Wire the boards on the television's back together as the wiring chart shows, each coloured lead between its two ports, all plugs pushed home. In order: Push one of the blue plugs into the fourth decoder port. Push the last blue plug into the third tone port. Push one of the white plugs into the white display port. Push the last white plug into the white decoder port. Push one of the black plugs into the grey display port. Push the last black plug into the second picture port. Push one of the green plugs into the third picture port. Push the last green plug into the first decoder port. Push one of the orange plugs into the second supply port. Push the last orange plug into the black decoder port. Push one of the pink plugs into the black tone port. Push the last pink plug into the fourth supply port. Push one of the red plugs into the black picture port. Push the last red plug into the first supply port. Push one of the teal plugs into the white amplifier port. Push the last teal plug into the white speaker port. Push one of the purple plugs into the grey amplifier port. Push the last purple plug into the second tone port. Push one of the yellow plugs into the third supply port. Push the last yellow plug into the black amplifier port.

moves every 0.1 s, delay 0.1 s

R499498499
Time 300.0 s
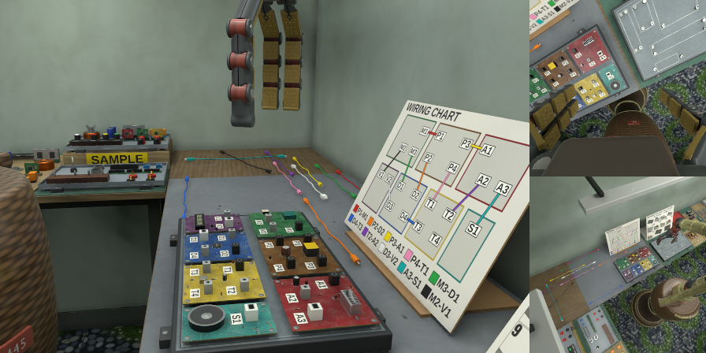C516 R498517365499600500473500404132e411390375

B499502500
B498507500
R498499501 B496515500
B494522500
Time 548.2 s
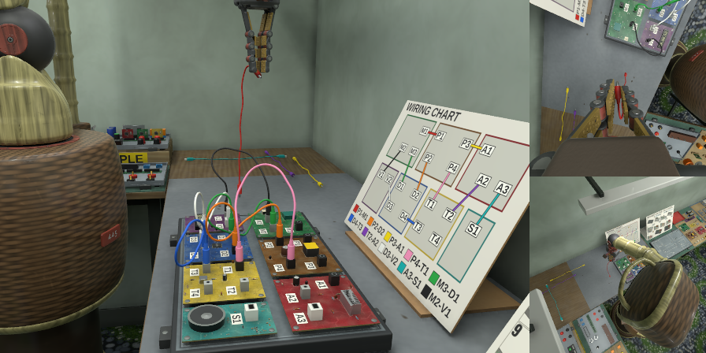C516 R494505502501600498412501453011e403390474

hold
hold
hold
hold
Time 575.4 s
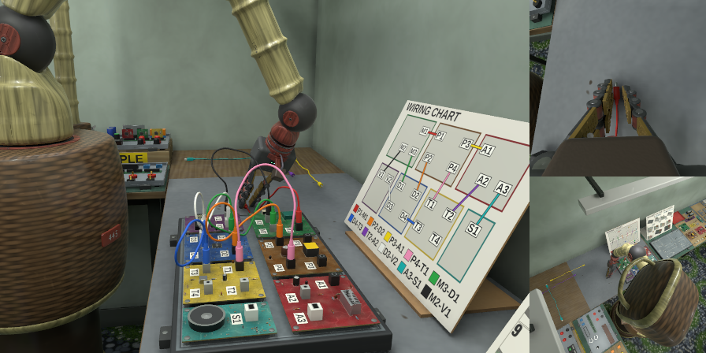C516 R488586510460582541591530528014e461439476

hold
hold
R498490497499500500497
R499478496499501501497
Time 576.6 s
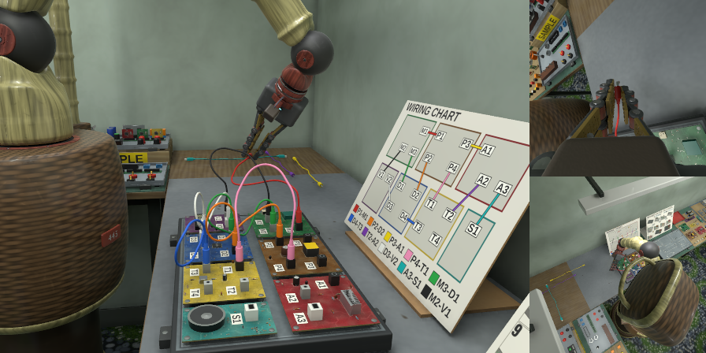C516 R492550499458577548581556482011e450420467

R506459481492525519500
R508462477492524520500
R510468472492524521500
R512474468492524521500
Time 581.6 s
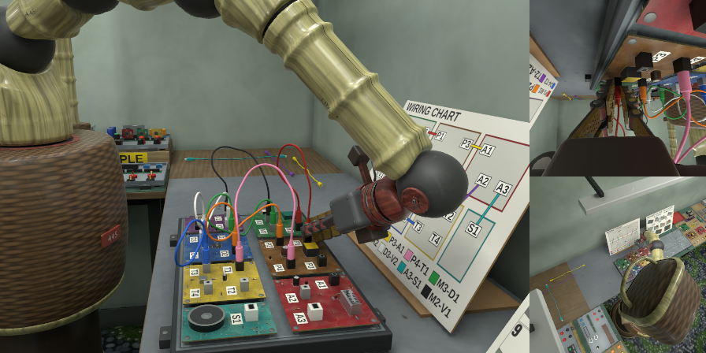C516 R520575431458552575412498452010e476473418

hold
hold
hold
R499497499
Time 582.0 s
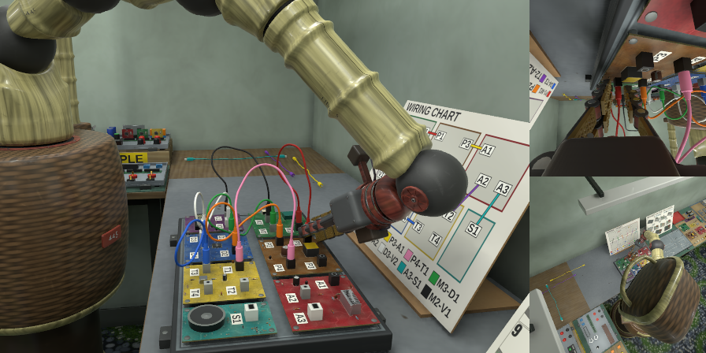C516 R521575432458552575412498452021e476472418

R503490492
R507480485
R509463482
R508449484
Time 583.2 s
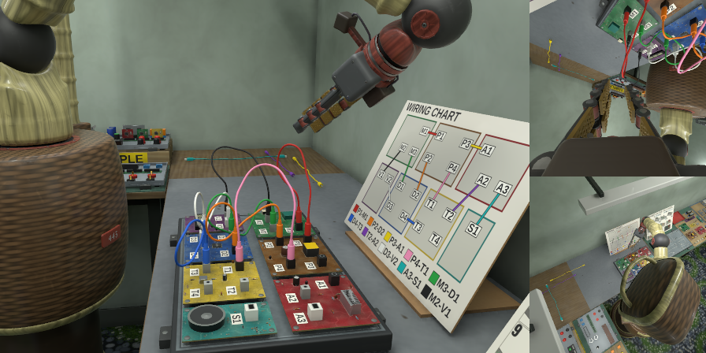C516 R517528446450557565435525428025e466436432

R476499565509476484500
R476499564510476484500
R476499562511475484500
R476500561512475485500
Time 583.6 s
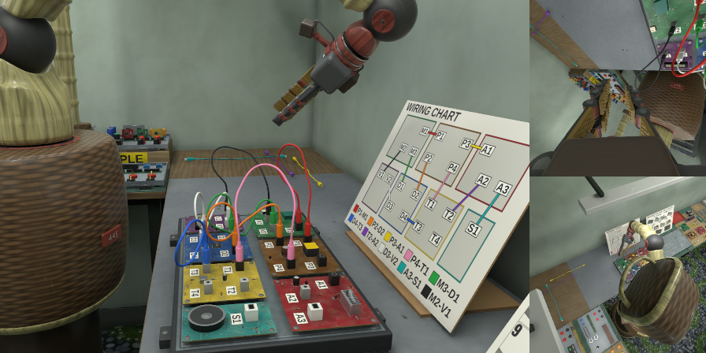C516 R507528474443562554472547416025e461425450

R477503560513474485500
R477506559513473485500
R477509558513473486500
R477511558514473487500
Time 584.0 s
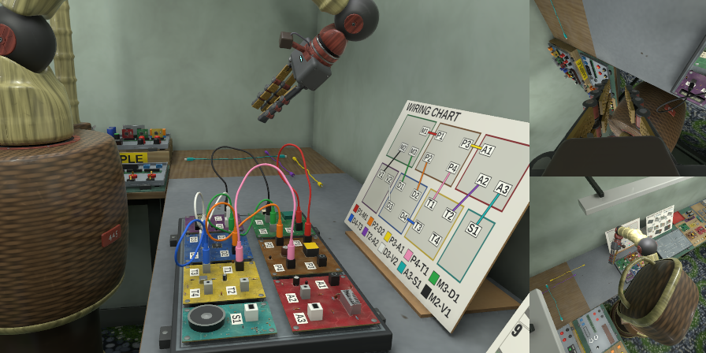C516 R498530500438567542517563425025e456419467

R477511557515473487500
R477512557515472487500
R477512557515472488500
R477511557516472489500
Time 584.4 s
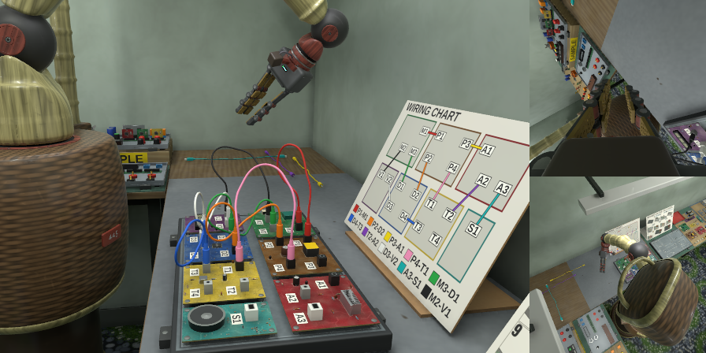C516 R488535525436571530556569455025e453419483

R477511556516472490500
R477512556516472490500
R477512556516471491500
R476512556516471492500
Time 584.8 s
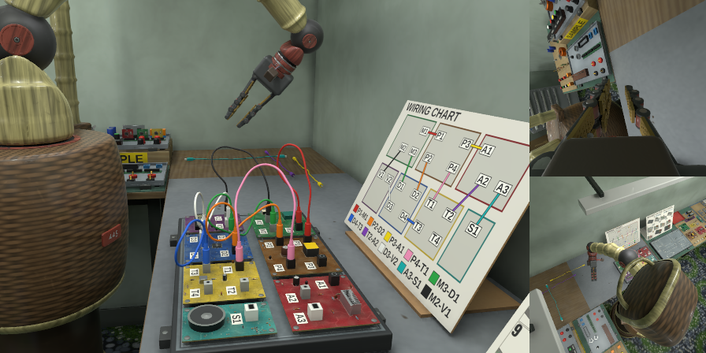C516 R479540550436575518576565500025e450422498

R477511557516471492500
R477512557517471493500
R476512557517472494500
R475512558516472494500
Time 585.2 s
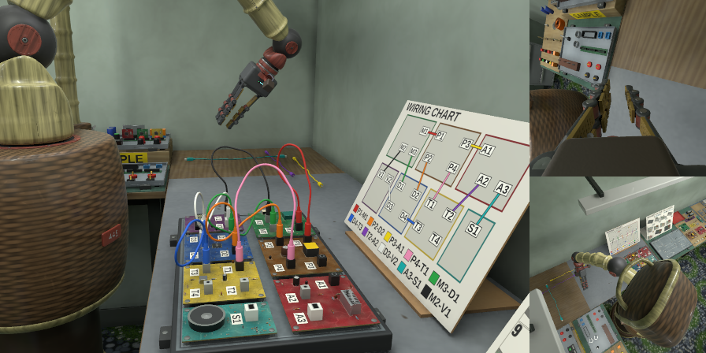C516 R470546575438578508571552547025e446427515

R475512559516472494500
R475513559515472495500
R475513559515472496500
R475513561515473497500
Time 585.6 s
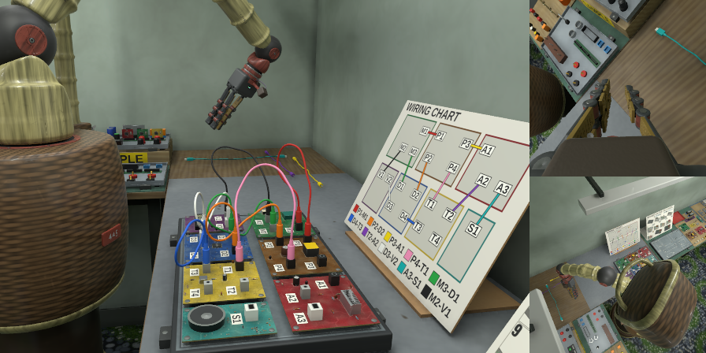C516 R460551600442581499546533582025e441436532

R474514561514474497500
R473515561514475498500
R474519559513476498500
R475525555512478498500
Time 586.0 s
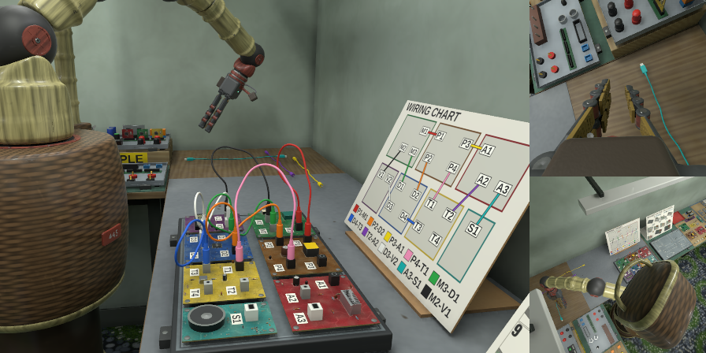C516 R449558627446584493510514598025e435451549

R475535541511482499500
R474544525509486500500
R477540510506491500500
R481530501
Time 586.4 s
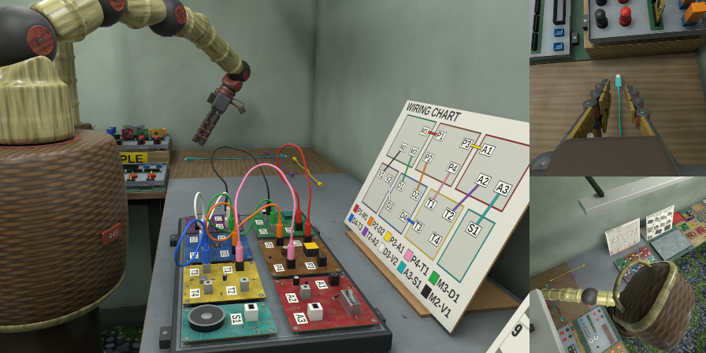C516 R439574643449585490484502599025e430472561

R489516498
hold
R498499499
hold
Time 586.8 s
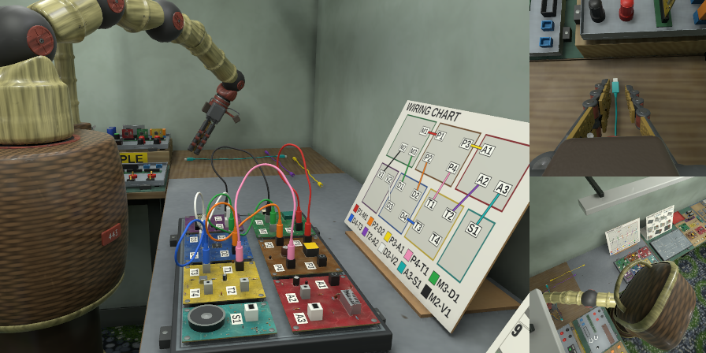C516 R436580643449586491483500599025e428476563

R498499499
hold
hold
R498498498
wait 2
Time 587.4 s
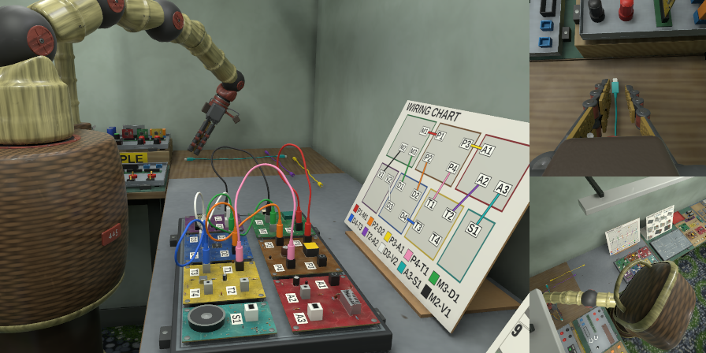C516 R436580643449586491483500599025e428476563

hold
R498499497500500499500
R497501496
R496502495500500498500
R497503495
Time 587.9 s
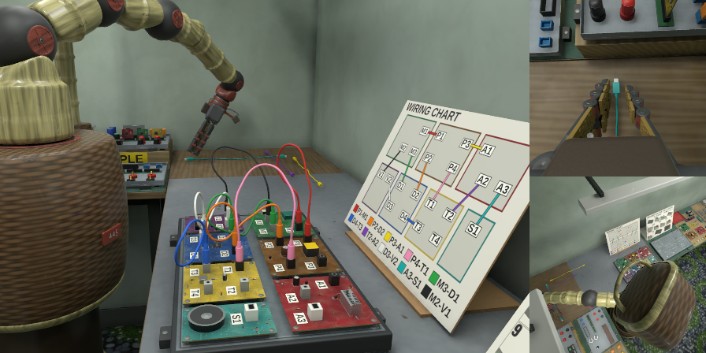C516 R435581642450586491483500599025e428475562

R498502497
R499501499
R498502499
R497502499
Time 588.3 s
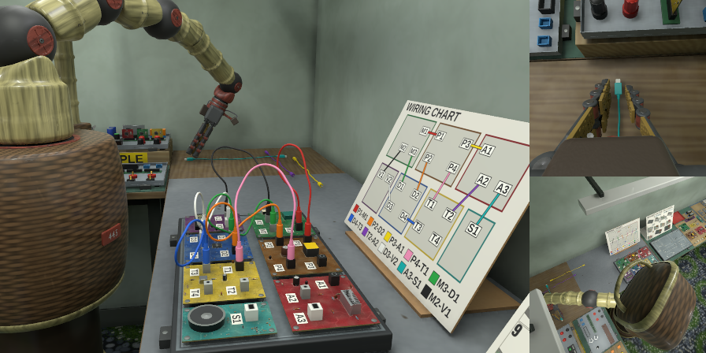C516 R435583641451587491483501599025e427474562

R497502498
R497501498
R496501498
R496501498
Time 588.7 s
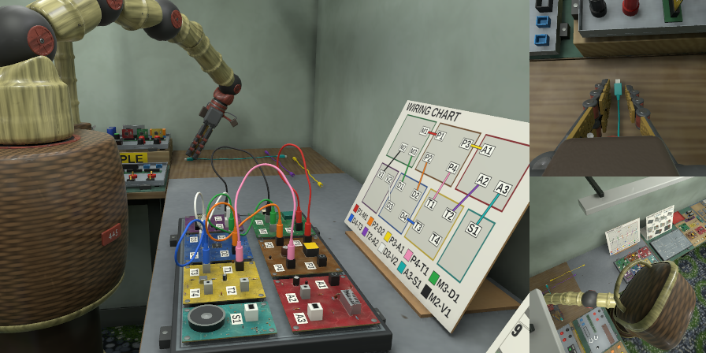C516 R434584641451587491483501599025e427475563

R495502498
R495501498
R495501498
R495502498
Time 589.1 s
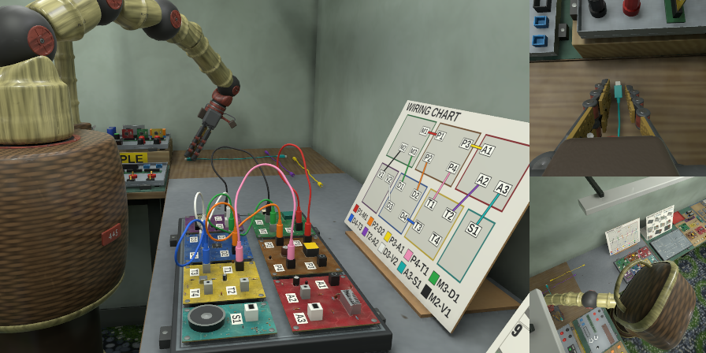C516 R433585641451587491483501599025e426475563

R499498499
hold
hold
hold
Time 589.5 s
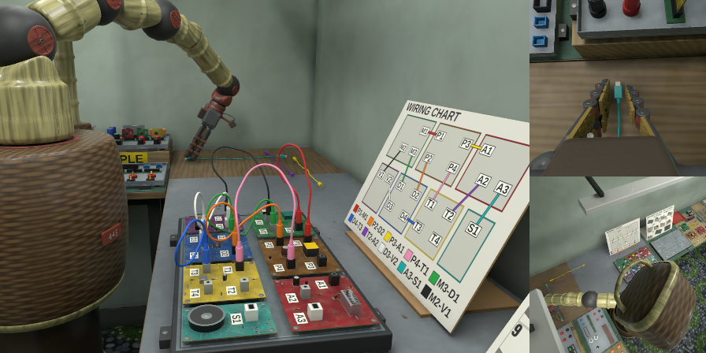C516 R433586641451587491483501599026e426475563

hold
hold
R499500499501500500475
hold
hold
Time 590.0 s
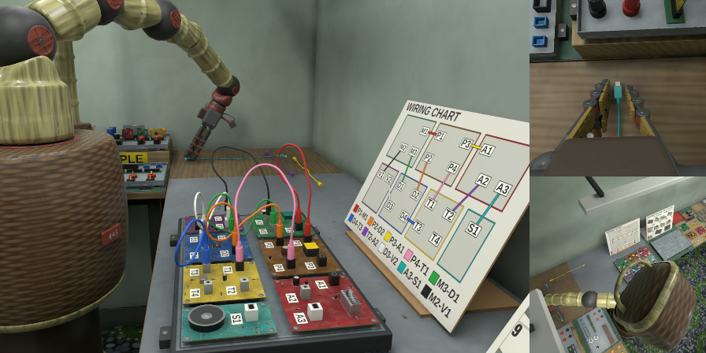C516 R433585641451587491483500599026e426475563

R499501499
hold
hold
hold
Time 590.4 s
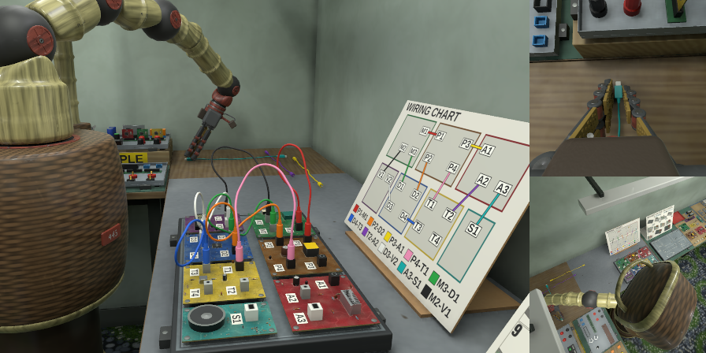C516 R433586641451587491483501599014e426475563

hold
R498491499
R499482500
R503472500
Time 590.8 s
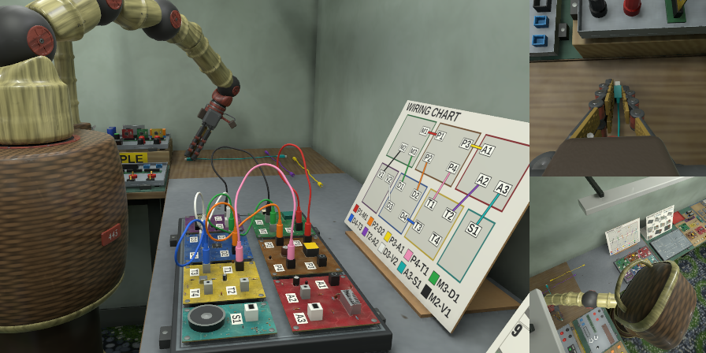C516 R433585641451587491483500599013e426474562

R507468499
R514463500499501500500
R521461501498503500500
R526457502496510499500
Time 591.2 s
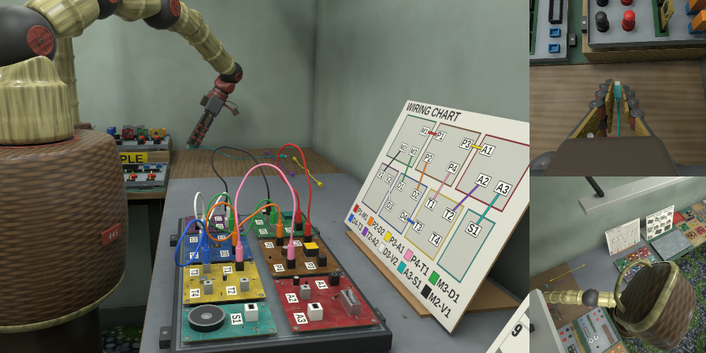C516 R436572641451587492484500599013e427467561

R528455501492518498500
R528453500490522497500
R527453499489524496500
R527454498489526496500
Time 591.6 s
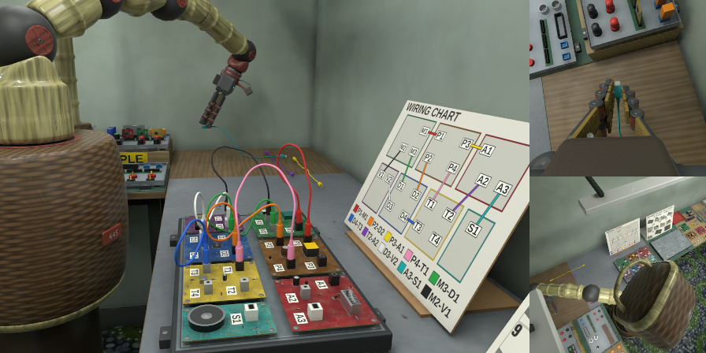C516 R449554643452588494507510599013e432461558

R526456498489527497500
R525457498489527497500
R523459497489528497500
R521460496489528497500
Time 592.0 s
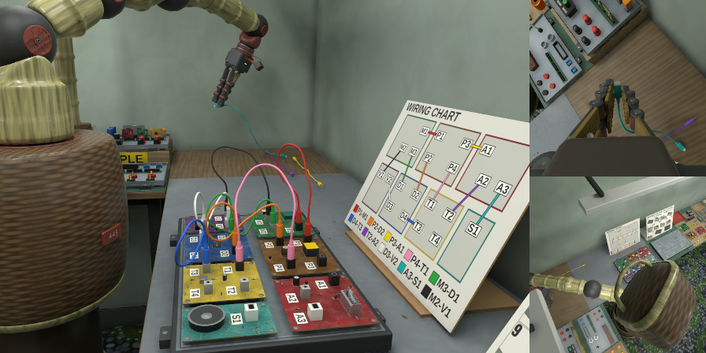C516 R462535643455590499547525585013e436456555

R521460494489529498500
R522461491489529498500
R523463488489529498500
R524465483489530498500
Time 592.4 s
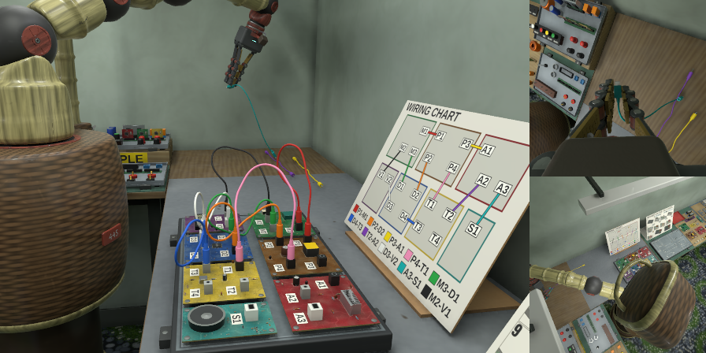C516 R472518641459591502578534552013e440453552

R523468479489530499500
R522470474490530499500
R521475469490531499500
R520479467490531499500
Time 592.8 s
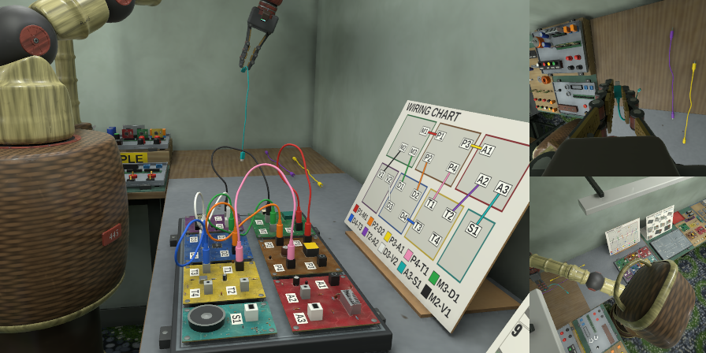C516 R484504634463593505593537506013e444448547

R518484466490531499500
R516489465490531499500
R514491464490531499500
R513493463490531499500
